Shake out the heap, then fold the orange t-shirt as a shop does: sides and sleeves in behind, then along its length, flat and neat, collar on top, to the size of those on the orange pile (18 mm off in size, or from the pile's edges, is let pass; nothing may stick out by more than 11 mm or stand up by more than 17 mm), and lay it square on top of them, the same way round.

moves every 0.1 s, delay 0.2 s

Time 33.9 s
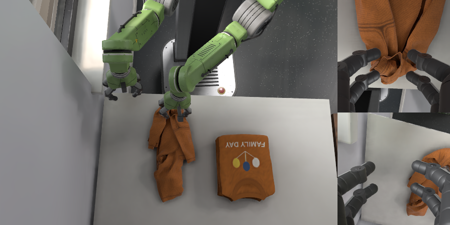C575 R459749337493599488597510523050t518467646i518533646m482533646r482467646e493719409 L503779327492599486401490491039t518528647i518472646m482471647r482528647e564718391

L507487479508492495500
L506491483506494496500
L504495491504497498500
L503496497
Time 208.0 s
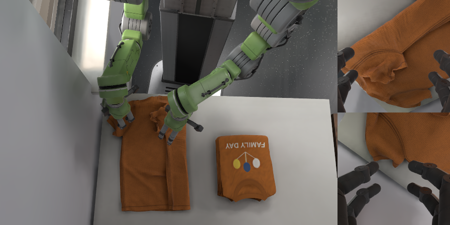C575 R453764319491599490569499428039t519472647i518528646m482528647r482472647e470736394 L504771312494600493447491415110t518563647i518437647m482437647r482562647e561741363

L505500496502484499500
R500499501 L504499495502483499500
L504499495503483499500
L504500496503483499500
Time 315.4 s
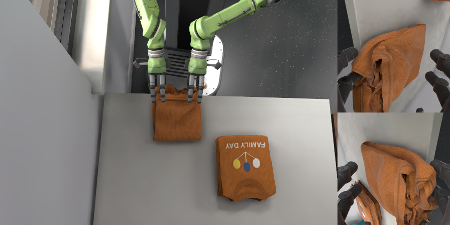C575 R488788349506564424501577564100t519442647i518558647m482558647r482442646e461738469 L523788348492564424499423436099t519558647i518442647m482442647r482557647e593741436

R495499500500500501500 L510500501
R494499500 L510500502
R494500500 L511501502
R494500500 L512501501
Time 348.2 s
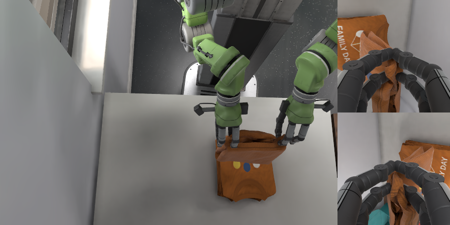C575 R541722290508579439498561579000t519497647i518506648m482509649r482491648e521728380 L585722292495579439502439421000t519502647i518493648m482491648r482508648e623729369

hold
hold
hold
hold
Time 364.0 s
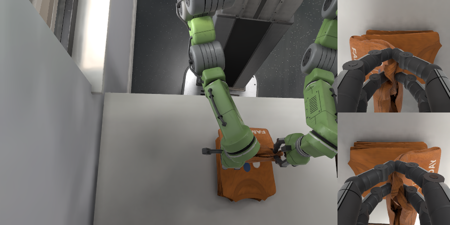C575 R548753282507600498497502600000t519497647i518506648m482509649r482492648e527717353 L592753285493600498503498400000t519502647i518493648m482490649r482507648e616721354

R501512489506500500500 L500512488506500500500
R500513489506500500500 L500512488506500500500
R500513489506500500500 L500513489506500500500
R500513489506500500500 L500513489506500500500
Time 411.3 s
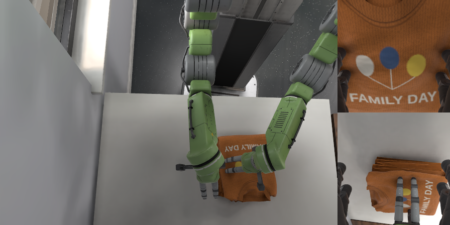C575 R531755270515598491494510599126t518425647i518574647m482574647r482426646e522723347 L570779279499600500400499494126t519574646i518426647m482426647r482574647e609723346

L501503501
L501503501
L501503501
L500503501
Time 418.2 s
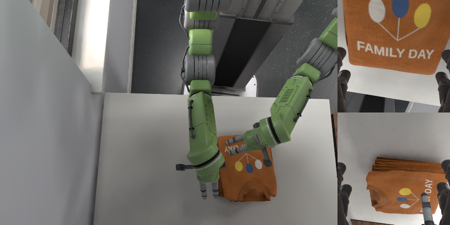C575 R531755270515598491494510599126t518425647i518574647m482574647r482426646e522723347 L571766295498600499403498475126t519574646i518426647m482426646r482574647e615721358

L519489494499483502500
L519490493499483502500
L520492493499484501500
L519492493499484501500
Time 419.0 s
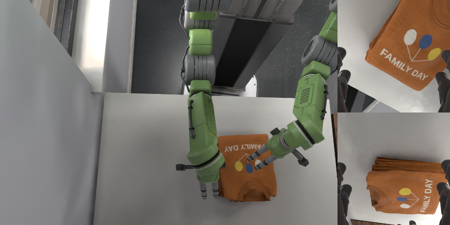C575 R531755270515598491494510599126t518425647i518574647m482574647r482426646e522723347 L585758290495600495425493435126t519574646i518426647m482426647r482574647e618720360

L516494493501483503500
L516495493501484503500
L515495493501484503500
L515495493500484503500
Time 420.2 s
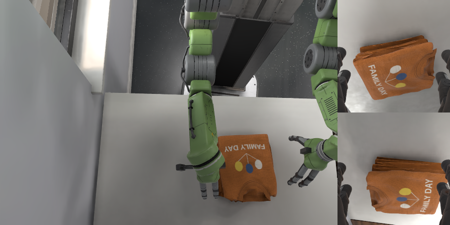C575 R531755270515598491494510599126t518425647i518574647m482574647r482426646e522723347 L605754280485598491488489401126t519574646i518426647m482426647r482574647e619722356

L506499497500493501500
L503499499
hold
hold
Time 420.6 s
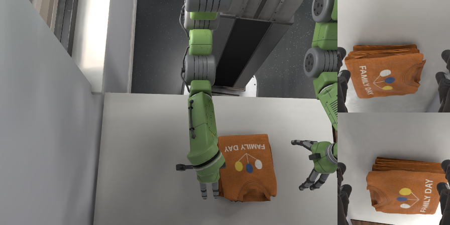C575 R531755270515598491494510599126t518425647i518574647m482574647r482426646e522723347 L609753277483598489505490401126t519574646i518426647m482426647r482574647e620723355

hold
B496500500
B486500500
B472500500
B459500500
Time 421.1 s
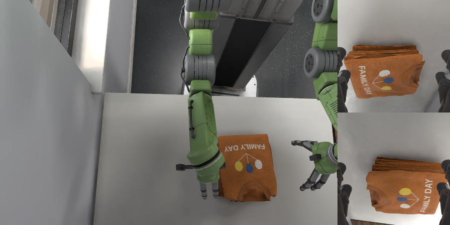C575 R531755270515598491494510599126t518425647i518574647m482574647r482426646e522723348 L610753277483598489505490401126t519574646i518426647m482426647r482574647e620723355

B448500500
B440500500
B436500500
B435500501
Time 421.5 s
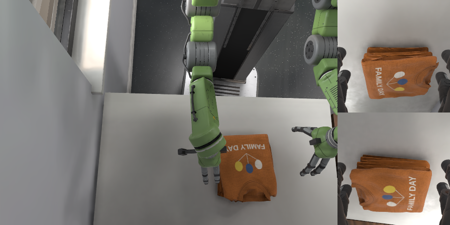C575 R533756285515599491494510599126t518425647i518574647m482574647r482426646e524723364 L611753292483598489505490401126t519574646i518426647m482426647r482574647e622723371

B438500501
B444500500
B454500500
B465500500
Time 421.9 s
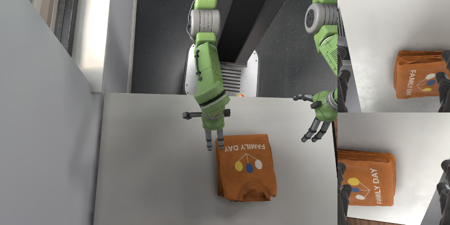C575 R536755312515598490494511599126t518425647i518574647m482574647r482426646e527723389 L615753319483598489506490401126t519574646i518426647m482426647r482574647e625723396

B479500500
B492500500
hold
hold
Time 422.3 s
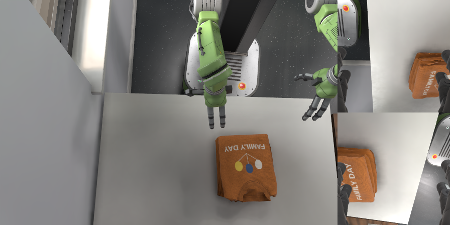C575 R538754329514598490494511599126t518425647i518574647m482574647r482426646e529723404 L617753336483598488505489401126t519574646i518426647m482426647r482574647e627723412

hold
hold
hold
hold
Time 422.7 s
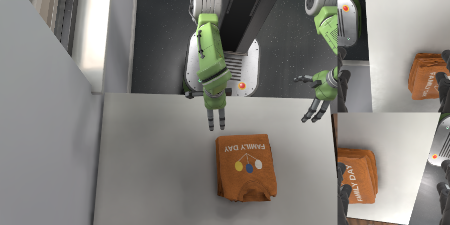C575 R538756326515599491494510599126t518425647i518574647m482574647r482426646e529723404 L616754333483598489505490401126t519574646i518426647m482426647r482574647e627723412

hold
hold
hold
hold
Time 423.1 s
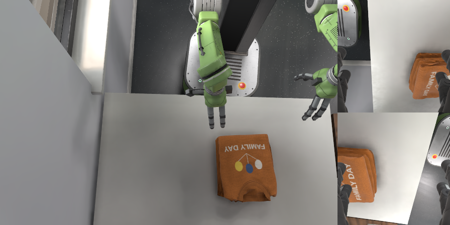C575 R538755328515598490494511599126t518425647i518574647m482574647r482426646e529723405 L617753335483598489506490401126t519574646i518426647m482426647r482574647e627723412

hold
hold
hold
hold
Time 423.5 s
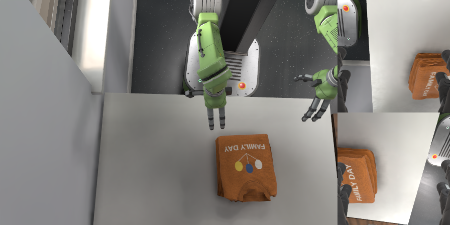C575 R538755327515598491494510599126t518425647i518574647m482574647r482426646e529723405 L617753334483598489505490401126t519574646i518426647m482426647r482574647e627723412

hold
hold
hold
hold
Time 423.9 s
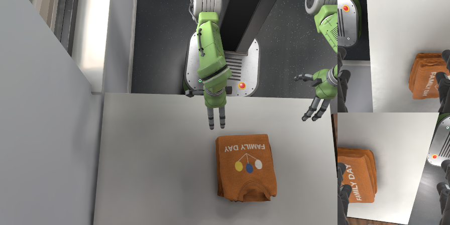C575 R538755327515598491494510599126t518425647i518574647m482574647r482426646e529723405 L617753334483598489505490401126t519574646i518426647m482426647r482574647e627723412

hold
hold
hold
hold
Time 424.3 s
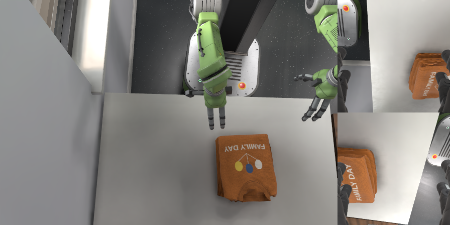C575 R538755327515598491494510599126t518425647i518574647m482574647r482426646e529723405 L617753335483598489505490401126t519574646i518426647m482426647r482574647e627723412

hold
hold
hold
hold
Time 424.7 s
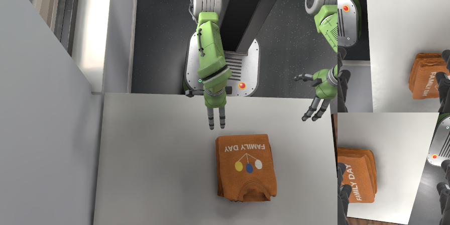C575 R538755327515598491494510599126t518425647i518574647m482574647r482426646e529723405 L617753335483598489505490401126t519574646i518426647m482426647r482574647e627723412

done
